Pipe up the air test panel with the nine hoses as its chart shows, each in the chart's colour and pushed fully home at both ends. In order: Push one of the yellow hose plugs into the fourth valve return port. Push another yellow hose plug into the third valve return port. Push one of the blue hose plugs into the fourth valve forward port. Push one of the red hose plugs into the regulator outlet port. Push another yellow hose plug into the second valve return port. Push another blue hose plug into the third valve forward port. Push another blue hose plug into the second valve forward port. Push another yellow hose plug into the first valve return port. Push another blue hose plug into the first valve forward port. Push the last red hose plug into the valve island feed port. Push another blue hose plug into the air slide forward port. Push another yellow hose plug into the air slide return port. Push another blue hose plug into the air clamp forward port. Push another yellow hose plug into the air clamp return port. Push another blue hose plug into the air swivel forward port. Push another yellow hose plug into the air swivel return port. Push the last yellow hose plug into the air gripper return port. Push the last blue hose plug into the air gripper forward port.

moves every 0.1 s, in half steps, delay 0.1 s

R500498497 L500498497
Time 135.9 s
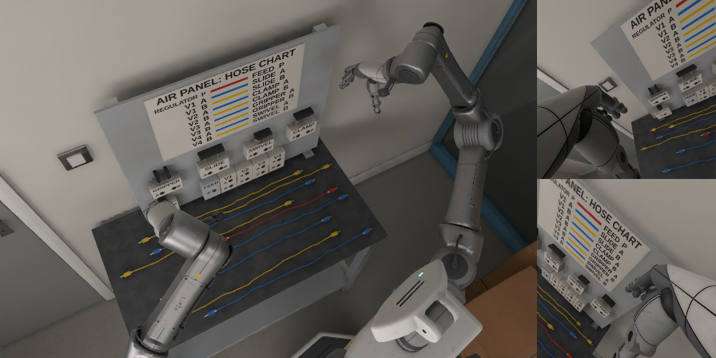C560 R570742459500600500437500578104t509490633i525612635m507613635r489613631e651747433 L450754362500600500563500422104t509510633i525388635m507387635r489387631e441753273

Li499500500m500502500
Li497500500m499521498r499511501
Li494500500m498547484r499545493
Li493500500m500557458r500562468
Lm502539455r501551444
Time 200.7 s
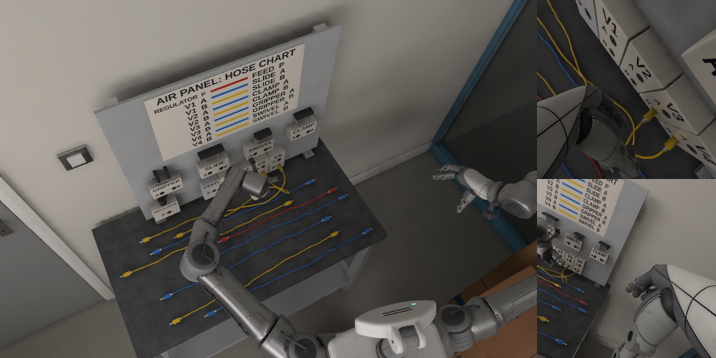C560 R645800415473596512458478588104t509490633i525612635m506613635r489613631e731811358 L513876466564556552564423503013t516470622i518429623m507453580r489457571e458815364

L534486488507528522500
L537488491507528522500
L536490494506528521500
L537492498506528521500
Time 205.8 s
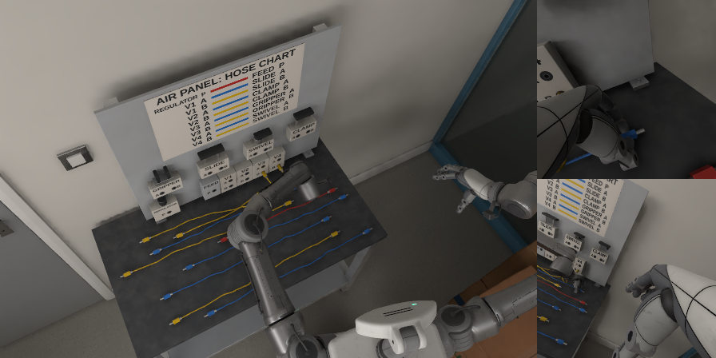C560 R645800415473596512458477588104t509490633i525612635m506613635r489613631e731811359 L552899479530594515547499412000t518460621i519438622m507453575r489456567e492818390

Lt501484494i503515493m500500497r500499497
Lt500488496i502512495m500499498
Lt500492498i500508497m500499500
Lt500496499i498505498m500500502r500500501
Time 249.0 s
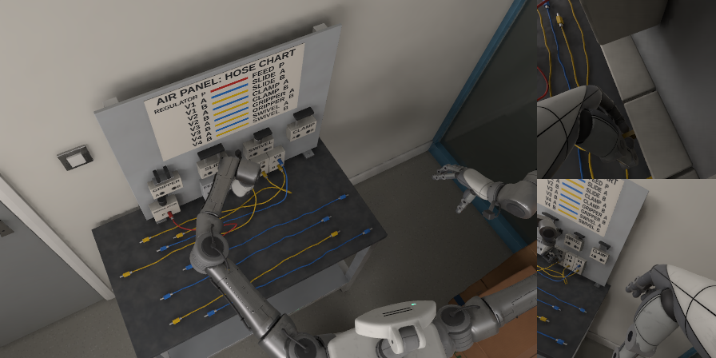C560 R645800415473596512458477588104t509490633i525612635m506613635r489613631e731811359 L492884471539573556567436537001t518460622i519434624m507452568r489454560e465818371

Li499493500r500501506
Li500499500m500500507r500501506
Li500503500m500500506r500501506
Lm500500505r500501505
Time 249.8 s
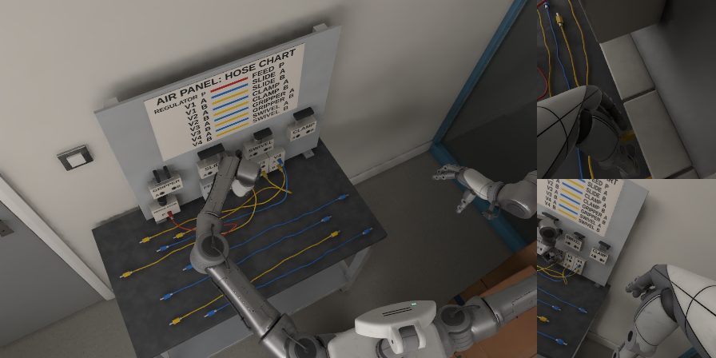C560 R645800415473596512458477588104t509490633i525612635m506613635r489613631e731811359 L492884471539573556567436537013t516470622i518428624m507453580r489456571e465818371

L497488487
L500480477500502500500
L506472469501508502500
L516464462502514506500
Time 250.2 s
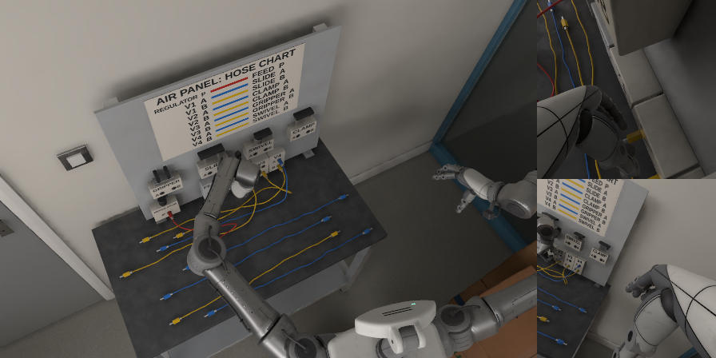C560 R645800415473596512458478588104t509490633i525612635m506613635r489613631e731811359 L491881468540573555568436536013t516470622i518428624m507453580r489456571e463817369

L530460461503520510500
L543460461504526512500
L553462468506532513500
L561468477504534515500
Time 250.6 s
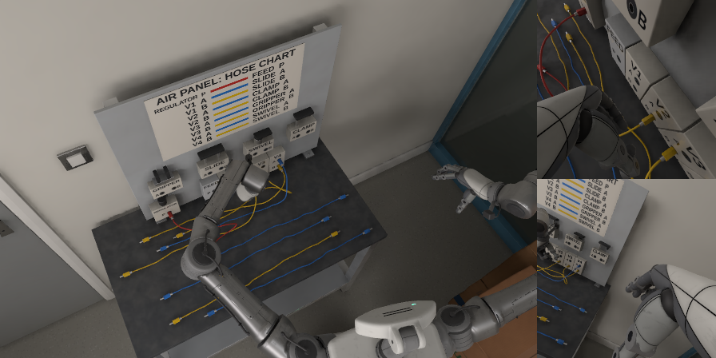C560 R645800415473596512458478588104t509490633i525612635m506613635r489613631e731811359 L499873460543574551578441521013t516470622i518428624m507453580r489456571e460810364

L566472486504534515500
L568478492504534515500
L572482497505534516500
L572486501507532515500
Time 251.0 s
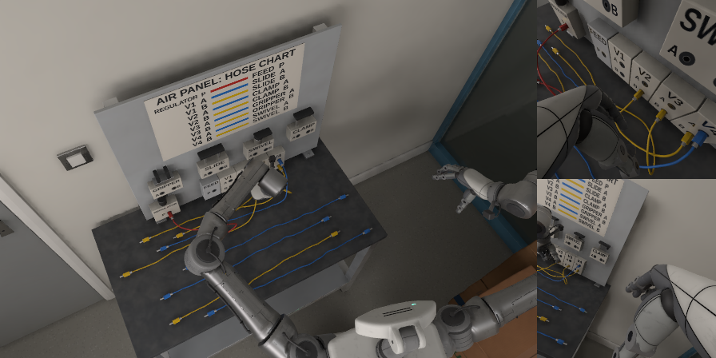C560 R645800415473596512458478588104t509490633i525612635m506613635r489613631e731811359 L514868457546578542587450498013t516470622i518428624m507453580r489456571e463806365

L574490503507532515500e537486530
L572494504507534515500e539486530
L572496507507534515500
L572500507506534513500
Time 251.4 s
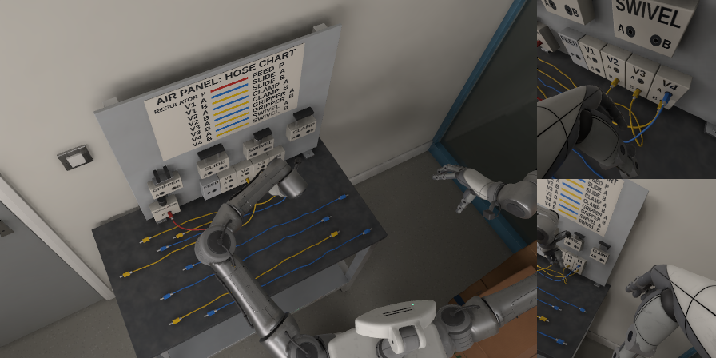C560 R645800415473596512458478588104t509490633i525612635m506613635r489613631e731811359 L530866458546582534588462473013t516470622i518429624m507453580r489456571e470802371

L573504505506534513500
L572508504507532515500
L569510504507532515500
L570514501507532515500
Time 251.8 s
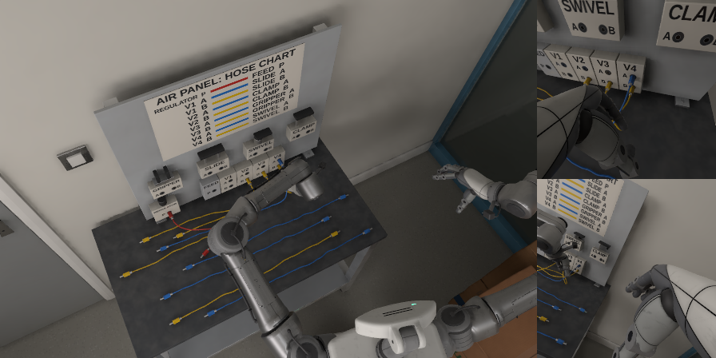C560 R645800415473596512458478588104t509490633i525612635m506613635r489613631e731811359 L546868459544586526582473450013t516470622i518429624m507453580r489456571e479802377

L570518501507534515500
L567522500507534515500
L566528499507532515500
L563532499507532515500
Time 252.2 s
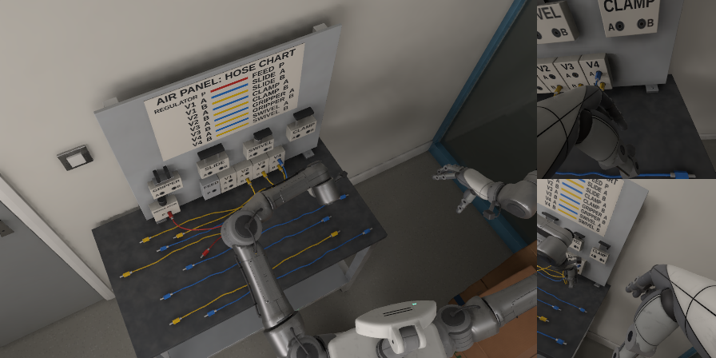C560 R645800415473596512458478588104t509490633i525612635m506613635r489613631e731811359 L562873459539590519569485429013t516470622i518429624m507453580r489456571e488803383

L560538501506532513500
L557546501506532513500
L547550501506528511500e542522523
L537550501505522509500e536524520
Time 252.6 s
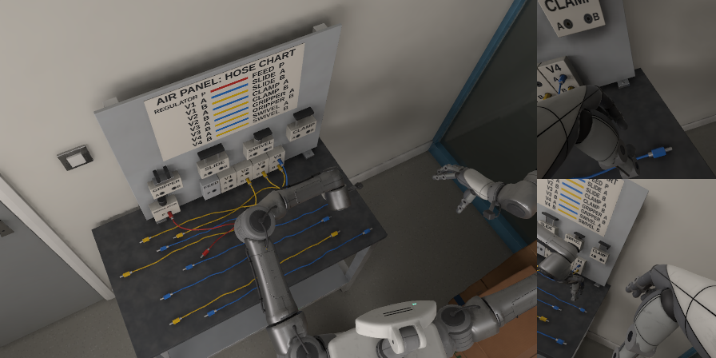C560 R645800415473596512458478588104t509490633i525612635m506613635r489613631e731811359 L575883460533593514551495414013t516470622i518429624m507453580r489456571e498807389

L527540502505514506500
L518530501502508503500
L510516500
L502506499
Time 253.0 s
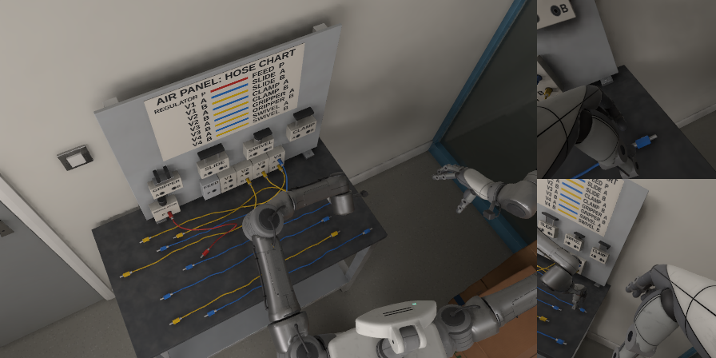C560 R645800415473596512458478588104t509490633i525612635m506613635r489613631e730812359 L580891460530594512542498409013t516470622i518429624m507453580r489456571e504811392

hold
hold
hold
L502504499
L506510501
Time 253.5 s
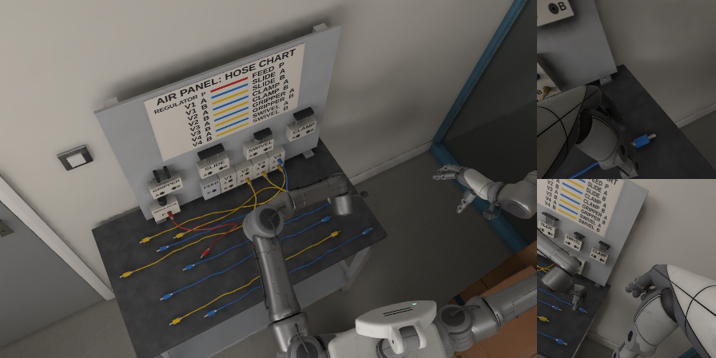C560 R645800415473596512458477588104t509490633i525612635m506613635r489613631e731812359 L580892461530594513542499409013t516470622i518429624m507453580r489456571e504811393

L511518501
L512524503
L512524503
L507520502
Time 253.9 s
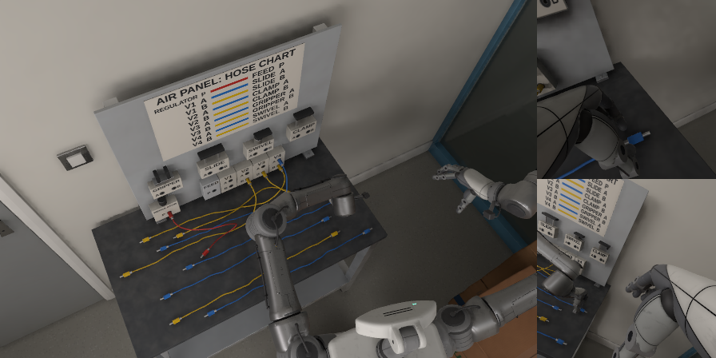C560 R645800415473596512458477588104t509490633i525612635m506613635r489613631e731812359 L583896461531594512542498409013t516470622i518429624m507453580r489456571e507814394

L504514499
L502508499
hold
L500506497
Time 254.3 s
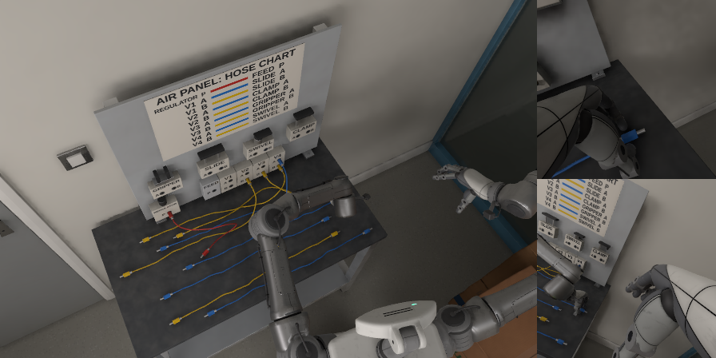C560 R645800415473596512458477588104t509490633i525612635m506613635r489613631e730812359 L584899462531594513542499409013t516470622i518429623m507453580r489456571e508816395

Li500500501
hold
Lt500499500i500501501
Lt501496501i501504501
hold
Lt501496500i500504500
Lt501495500i500505500
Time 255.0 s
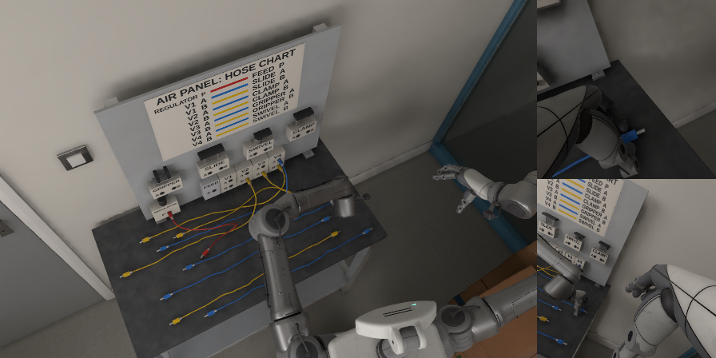C560 R645800415473596512458477588104t509490633i525612635m506613635r489613631e730812359 L584899462530594513542499409009t517467622i519431623m507453580r489456571e509816395

Lt501495500
Lt501496500
Lt500501500i500499500
Lt501489496i502511495m500500499r500500499
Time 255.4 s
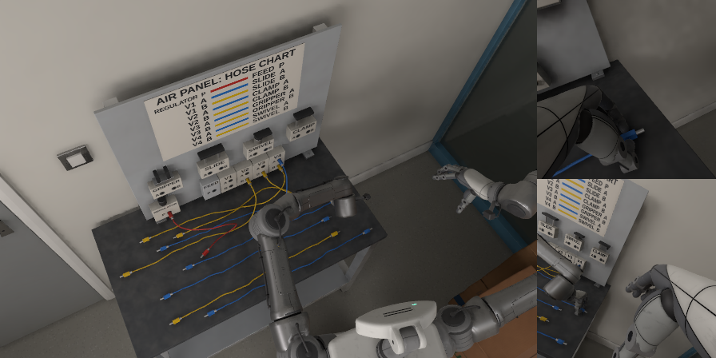C560 R645800415473596512458477588104t509490633i525612635m506613635r489613631e730812359 L584899462531594513542499409003t517463622i519435623m507453580r489456571e509816395

Lt502478490i504522488m500500496r500500497
Lt504470485i506528482
Lt503472487i505526484m500500497r500500497
L499502498t502475489i504522487m500500497r500500497
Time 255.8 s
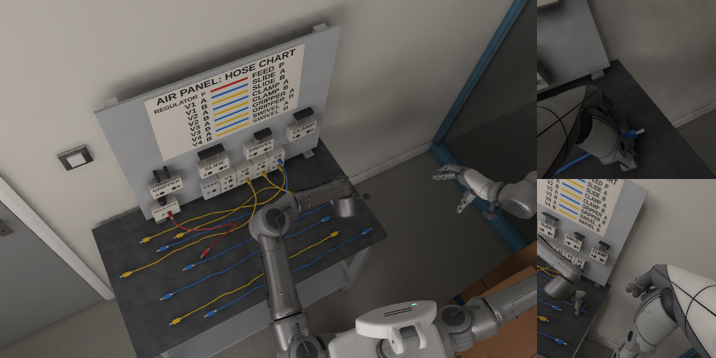C560 R645800415473596512458477588104t509490633i525612635m506613635r489613631e730812359 L584899462531594513542499409000t518461621i519438622m507453576r489456568e509816395

Lt502479491i504519489m500500497r500500497
Lt501482493i503516492m500500497r500499497
Lt501486495i503513494m500500497
Lt501489497i502509496m500500499r500499499
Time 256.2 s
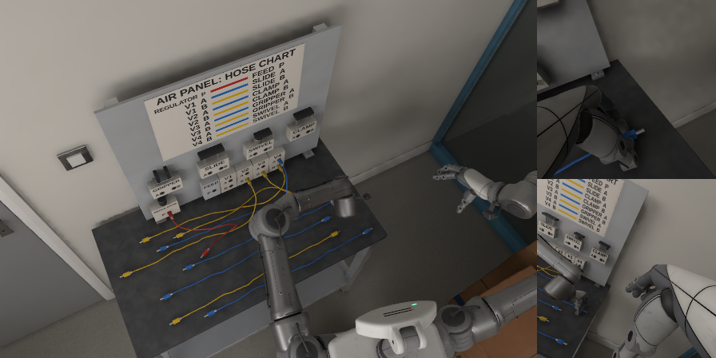C560 R645800415473596512458477588104t509490633i525612635m506613635r489613631e730812359 L584899462531594513542499409000t518461621i519438622m507453573r489456564e509816395

Lt500493498i500506498r500500501
Lt500497500i499502500m500500502
L498502497t500498500m500500503r500500502
L498500497m500500503r500500502
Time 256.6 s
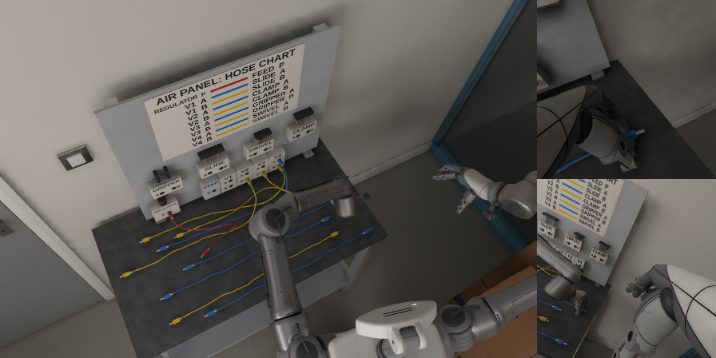C560 R645800415473596512458477588104t509490633i525612635m506613635r489613631e730812359 L584899462531594513542499409001t518462621i519437623m507453573r489455565e509816395

L498496497t500497499r500500502
L495482497499496498500t500497499
L491468495499494496500t500496499i500504499m500500501
L485454491498488491500t500496499
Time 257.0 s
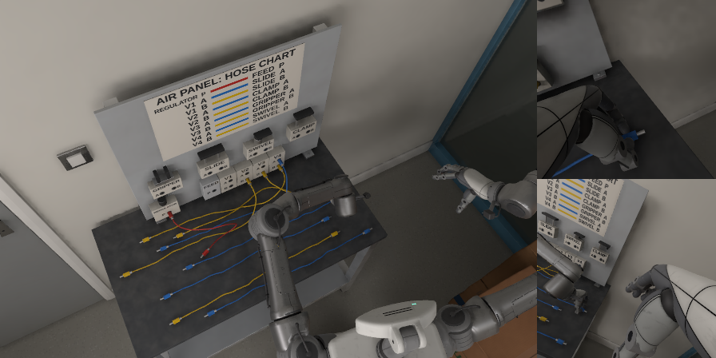C560 R645800416473596512458478588104t509490633i525612635m506613635r489613631e730812359 L584896462531594513544498410000t518461622i519437623m507453575r489455567e508815395

L478446489496482488500t500495499i500505498m500500498r500500498
L468444489493478482500t500494498i501506497m500500497r500500497
L466444489494474479500t500493498i501507497m500500497
L463446492491472479500t500492497i501507497m500499498r500499498
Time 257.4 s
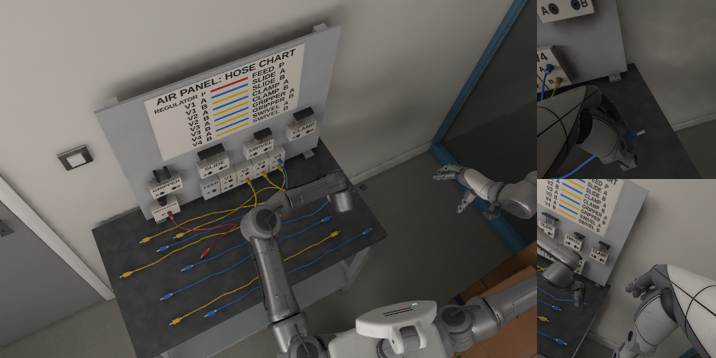C560 R645800415473596512458477588104t509490633i525612635m506613635r489613631e730812359 L579885460539591515556490418000t518461622i519438623m507453573r489455565e502810392

L463450492491472479500t501491497i502508497
L460454491493472478500t501490496i502509496
L457456491493472478500t501489496i502510495
L453462492492472481500t501489496i501511495
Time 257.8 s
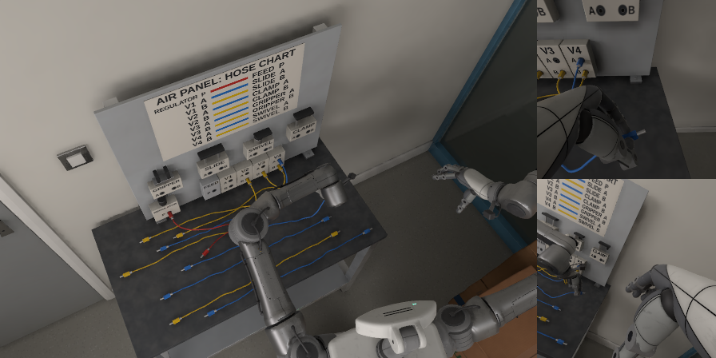C560 R645800415473596512458477588104t509490633i525612635m506613635r489613631e731812359 L571874459550584520569475433000t518460622i520438623m507452572r489454563e493807387

L451466493492472481500t501488495m500500499
L448468493493472478500t501487495i502512494
L444474494493472478500t501486494i502513493m500500499r500500499
L441478493491472479500t501490496i502509496m500500498r500499498
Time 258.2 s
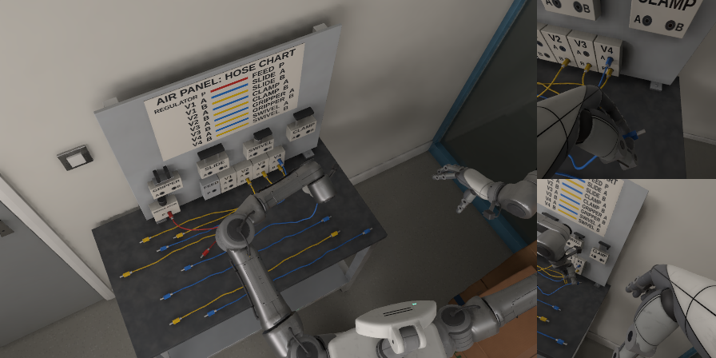C560 R645800415473596512458477588104t509490633i525612635m506613635r489613631e731812359 L560867458558577527577460450000t518460622i519438623m507452571r489454563e483806382

L441482493491472479500t500492497i501507497m500499498r500499498e462502474
L441488493493472478500t500492497m500499498r500499498
L441492493493472478500t500492497
L439496495491472479500t500492497
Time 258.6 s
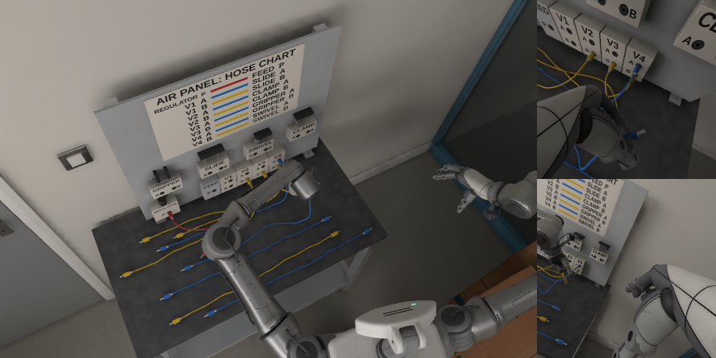C560 R645800415473596512458477588104t509490633i525612635m506613635r489613631e731812359 L548863457563569536578444470000t518460622i519438623m507451568r489453561e474806375

L439500497492472481500
L439504497494472479500
L440508499493472478500
L442512501493472478500
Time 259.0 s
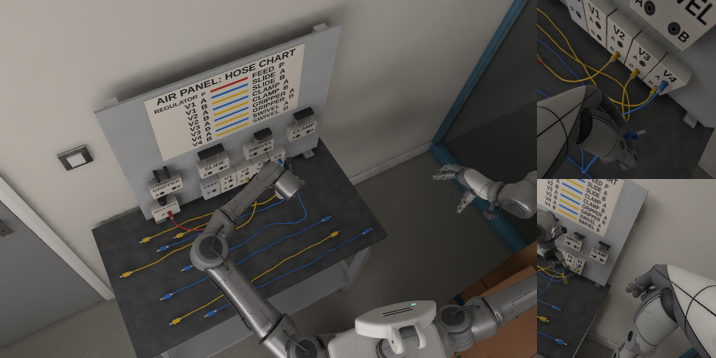C560 R645800415473596512458477588104t509490633i525612635m506613635r489613631e731812359 L535864458564561546572431490000t518460622i519438623m507451568r489453560e465809369

L444516504494472479500t501491496i502508496
L445520508492472481500t500492497i501507497
L447524514491472479500t500491496i501508496
L451526521494472479500t500491497
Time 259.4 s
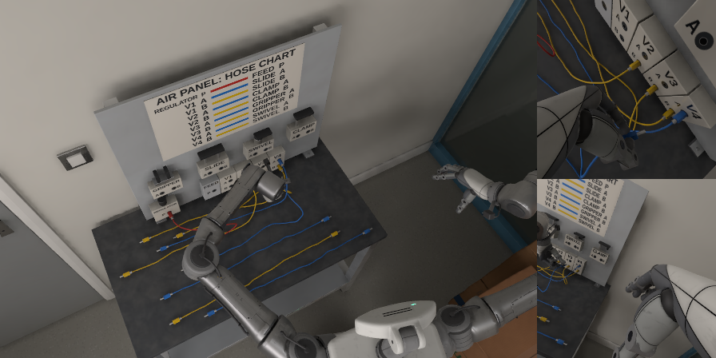C560 R645800415473596512458477588104t509490633i525612635m506613635r489613631e731812359 L523867460562554556560421510000t518460622i519438623m507451568r489453560e459814364

L457526526495474481500t501489496i502510495
L464522531496480485500t501488495i502511494
L471516534496484488500t501486494i503513493
L478510527498490494500t501484493i503515492e511508514
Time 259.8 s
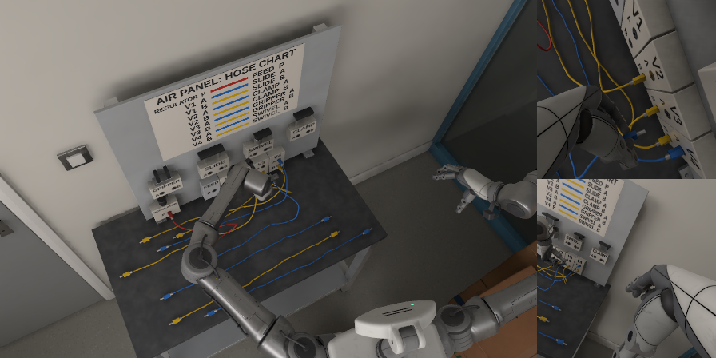C560 R645800415473596512458477588104t509490633i525612635m506613635r489613631e731812359 L514873467559549564547415523000t518460622i519438623m507451568r489453560e457820364

L485502520500494497500t501483492i503516491e510504513
L490498513t501485493i502514492
L493498508t501490496i502509496m500500499
Lt500492497i501507497
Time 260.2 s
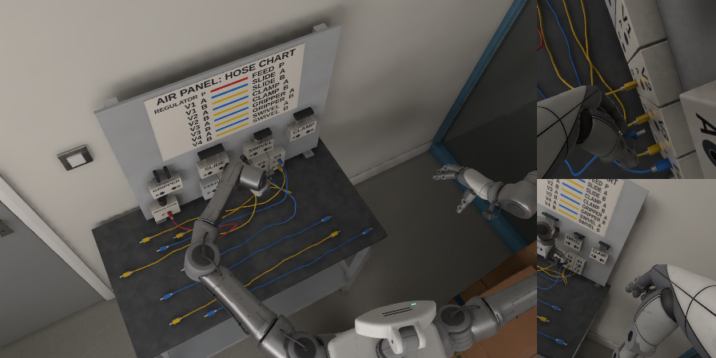C560 R645800415473596512458477588104t509490633i525612635m506613635r489613631e731811359 L511874472557548566544414525000t518460622i519438623m507451568r489453560e459822366

Lt500492497
Lt500492497
Lt500492497
Lt500492497
Lt500492497
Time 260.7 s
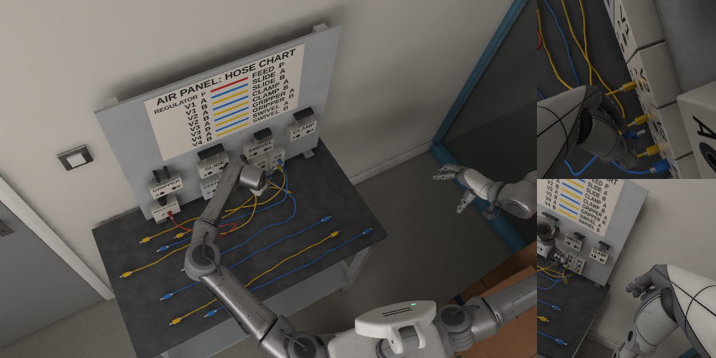C560 R645800415473596512458477588104t509490633i525612635m506613635r489613631e731811359 L511874472557548567544414525000t518460623i519438623m507451567r489453560e459822367

Lt500492497
Lt500492497
Lt500492497
Lt500492497
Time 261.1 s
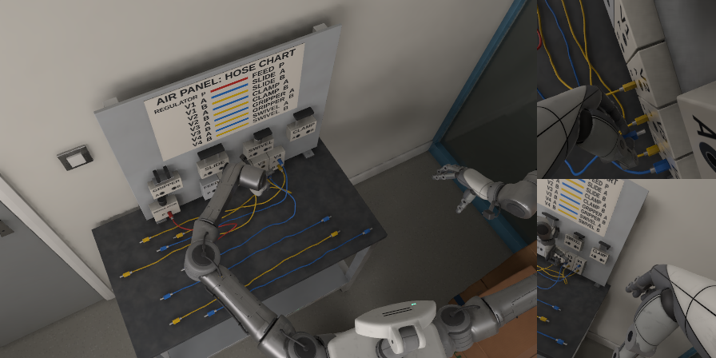C560 R645800415473596512458477588104t509490633i525612635m506613635r489613631e731811359 L511874472557548567544414525000t518460622i519438623m507451567r489453560e459822367

Lt500492497
L497498500t500492497
L495498504499502498500t500492497
L495498507t500492497
L493500511499502498500t500492497
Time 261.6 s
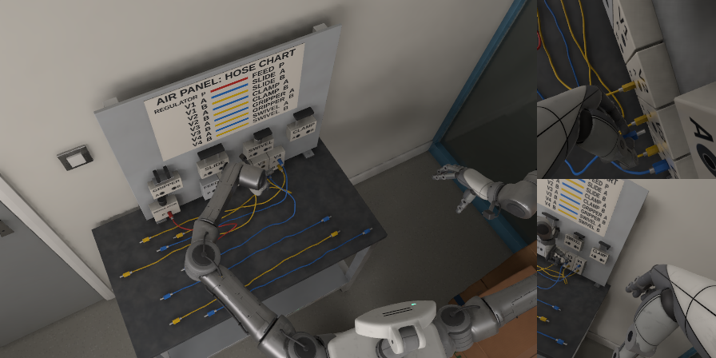C560 R645800415473596512458477588104t509490633i525612635m506613635r489613631e731811359 L510874472558548566543414525000t518460622i519438623m507451567r489453560e459822367

L492500512t500492497
L492498512t500492497
L493496511t500492497
L495498507503500500500t500492497
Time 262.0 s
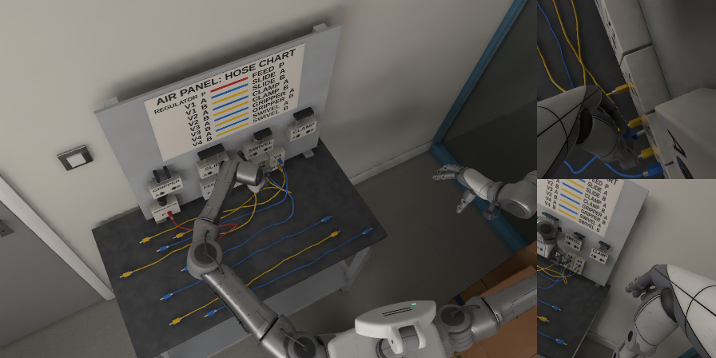C560 R645800415473596512458477588104t509490633i525612635m506613635r489613631e731811359 L509874475559548565543413526000t518460623i519438624m507451567r489453560e461824369

L495498504t500492497
Lt500492497
Lt500491496i502508496
Lt500489495i502510495
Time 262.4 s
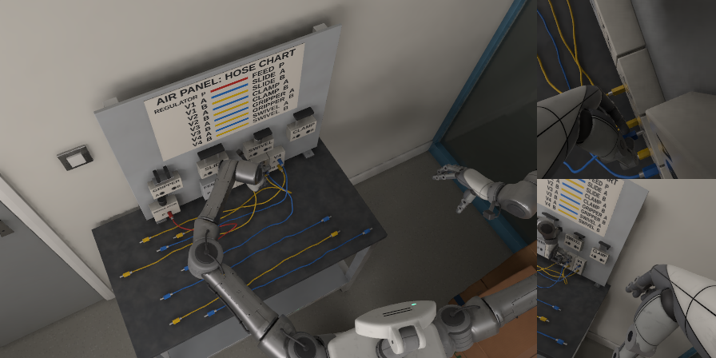C560 R645800415473596512458477588104t509490633i525612635m506613635r489613631e731811359 L508874476559548565543413525000t518460623i519438624m507451567r489453560e461824369

Lt500488495i502512494
Lt501481492i503518490m500500501r500501501
L498498501t503472485i506526482
L498498504t503468482i506529479
